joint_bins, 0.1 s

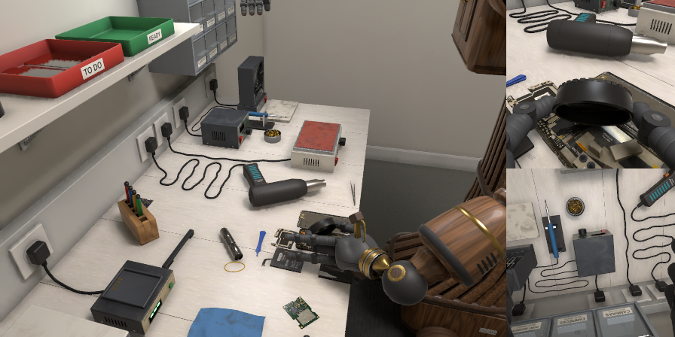R joints 89 -20 20 8 -111 -65, 703 30 1182, -7 12 -99, 3 99 12, 126, tips 0 -75 145, 23 74 147, 0 74 147, -23 74 147. L joints -13 47 54 147 -72 -35, 422 502 795, 69 -69 -23, -72 -70 -4, 61, tips 0 42 145, 23 -103 129, 0 -37 148, -23 -103 129. Torso joints 787. Camera 370 1184 1402, 26 -80 -54, -96 -29 -3

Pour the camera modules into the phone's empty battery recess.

127 128 130 128 127 128 255 128 128 128 128 128 128 128 128 128 128 128 128 132 126 120 129 121 126 93 128 128 128 128 128 128 128 128 128 128 128 128 128
